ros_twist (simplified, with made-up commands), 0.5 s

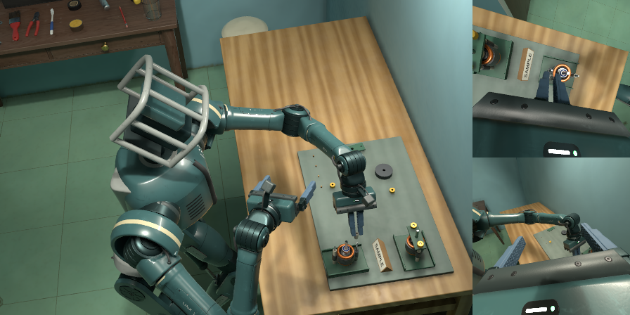R 385 -49 432, 22 94 -25, 96 -17 21, 110. L 550 42 141, 15 -41 -90, -93 -36 1, 10. Base. Camera 596 -992 1635, -22 63 -75, 97 23 -10

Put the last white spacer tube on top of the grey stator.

right_twist: {linear: {x: 0.000, y: 0.000, z: 0.000}, angular: {x: 0.00, y: 0.00, z: 0.00}}
right_gripper: {position: 0.110}
left_twist: {linear: {x: 0.006, y: -0.022, z: -0.003}, angular: {x: 0.00, y: 0.00, z: 0.00}}
left_gripper: {position: 0.007}
cmd_vel: {linear: {x: 0.000, y: 0.000}, angular: {z: 0.000}}
